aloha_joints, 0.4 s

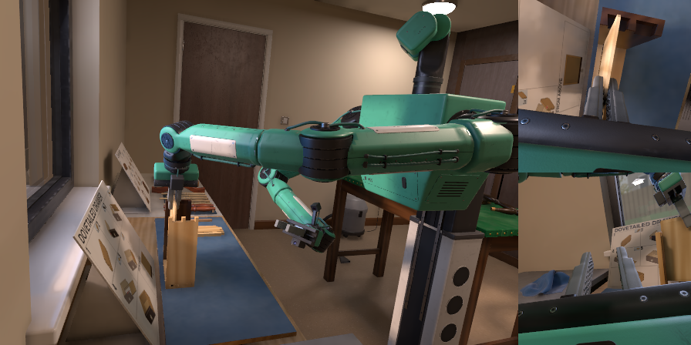R joints 44 37 -111 119 -85 -82 111, 423 -49 190, 84 40 37, 42 -91 0, 30. L joints 83 -6 -85 45 -86 74 -42, 718 -153 224, 0 -34 -94, -100 1 0, 5. Torso joints 703. Base. Camera 805 760 506, -33 -92 -19, -94 32 9
[1.446, -0.099, -1.490, 0.783, -1.498, 1.287, -0.734, 0.05, 0.760, 0.645, -1.939, 2.079, -1.491, -1.439, 1.943, 0.28, 0.703, 0.000, 0.000, 0.000]

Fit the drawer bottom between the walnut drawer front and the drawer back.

[1.400, -0.113, -1.506, 0.747, -1.510, 1.249, -0.764, 0.00, 0.759, 0.646, -1.939, 2.078, -1.492, -1.439, 1.944, 0.28, 0.703, 0.000, 0.000, 0.000]
